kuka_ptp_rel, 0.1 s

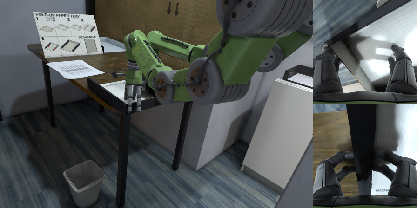R joints -9 31 36 27 38 -114 -41, 635 -108 757, 1 0 -100, 4 100 0, 31, tips 19 -23 130, 18 24 128, -18 24 129, -18 -23 129. L joints -16 18 32 57 59 -150 -134, 545 73 773, -8 6 -100, 85 -51 -10, 126, tips 18 72 147, 18 -73 147, -18 -74 147, -18 73 147. Torso joints 613. Base. Camera -82 590 1182, 61 -65 -44, -68 -72 12

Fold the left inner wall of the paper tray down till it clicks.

R: PTP_REL {A1 0.11, A2 0.09, A3 -0.29, A4 -0.05, A5 -0.07, A6 0.30, A7 -0.21}
R: GRIP(29.4)
L: GRIP(113.9)
L: SET_ring({ring_x 0.0, ring_y 1.3, ring_z -0.6})
